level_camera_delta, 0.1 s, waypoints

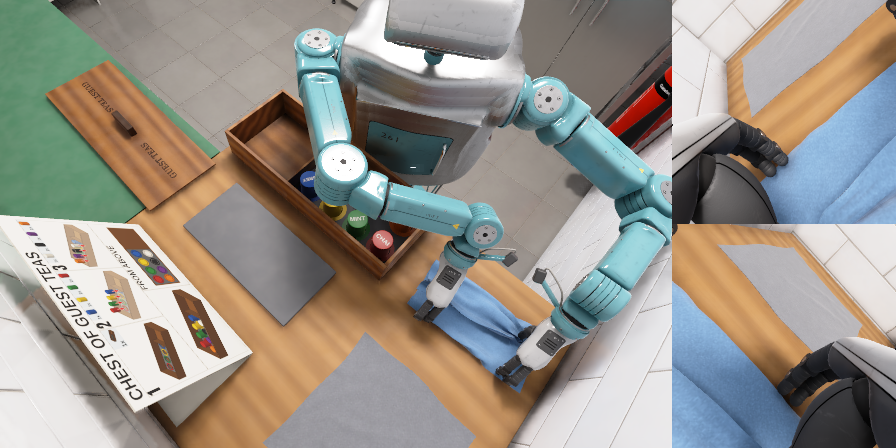R 245 824 211, 0 100 0, -58 1 -82, 67, tips 15 6 124, 21 88 125, 4 88 125. L 401 825 99, -1 100 0, 61 0 80, 81, tips 15 1 124, 21 -95 125, 4 -95 125. Base. Camera 844, 3 90 43, 100 -3 0

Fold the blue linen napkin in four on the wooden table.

R500492500501500500500t500500500i500500500m500500500 L500490500500501499501t500500500i500500500m500500500 B500500500
